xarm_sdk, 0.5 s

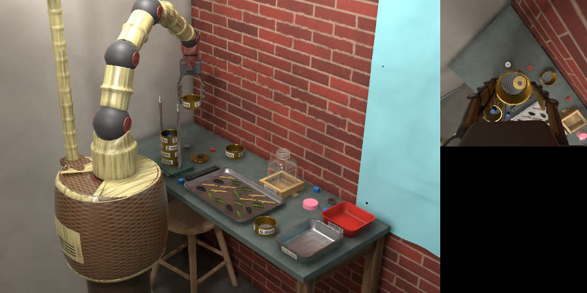R 637 295 1025, 2 1 -100, 75 -66 1, 79. Base. Camera -989 -1631 2046, 61 65 -45, 73 -68 0
arm.set_servo_cartesian([637.5, 294.9, 1024.6, 179.7, -1.0, 48.7])
arm.set_gripper_position(511)
base.move(0.0, 0.0, 0.0)

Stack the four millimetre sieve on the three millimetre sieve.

arm.set_servo_cartesian([512.7, 256.3, 1115.8, 179.6, -0.4, 48.3])
arm.set_gripper_position(438)
base.move(-0.1, 0.1, 0.0)
